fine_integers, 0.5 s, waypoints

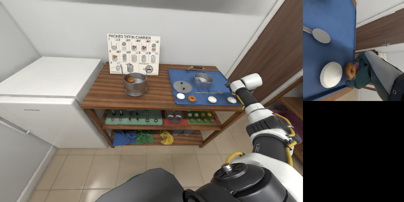R 305 -861 27, -37 -27 -89, 59 -81 0, 41, tips 15 8 125, 15 85 125, 6 43 74, -10 40 66, -22 39 60. Base. Head -25 40. Camera 134 -43 507, 60 -32 -73, -42 -91 5
30466,-86112,2677,27778,9067,-6738,4127,1529,781,12459,1483,8482,12536,626,4334,7415,-1008,3988,6611,-2150,3881,5987,0,0,0,-4388,6986

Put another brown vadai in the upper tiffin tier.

30529,-86161,2013,27769,9075,-6721,4168,1486,788,12460,1485,8499,12536,627,4335,7425,-1010,3986,6621,-2119,3888,5935,4,11,-2,-4393,6988
